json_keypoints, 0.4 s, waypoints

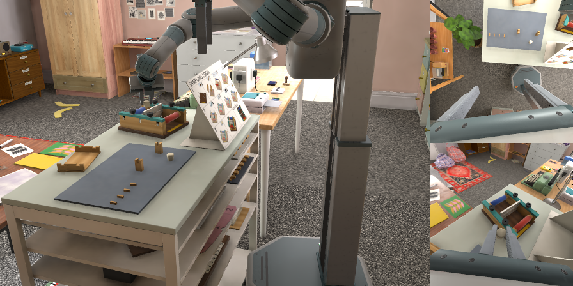R 699 -61 183, 24 -66 -71, -94 -35 0, 24. L 385 420 495, 0 0 -100, 0 -100 0, 128. Base. Camera 232 1629 698, 10 -92 -38, -99 -10 -2
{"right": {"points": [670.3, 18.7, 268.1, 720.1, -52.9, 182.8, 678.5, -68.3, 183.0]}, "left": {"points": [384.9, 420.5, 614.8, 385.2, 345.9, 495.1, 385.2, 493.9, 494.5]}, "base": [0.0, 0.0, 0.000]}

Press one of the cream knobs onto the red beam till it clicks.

{"right": {"points": [669.4, 19.2, 268.4, 708.2, -56.7, 183.3, 688.8, -63.9, 183.4]}, "left": {"points": [383.8, 420.6, 615.0, 384.3, 346.1, 495.3, 384.3, 494.1, 494.7]}, "base": [-6.2, -17.4, -0.169]}
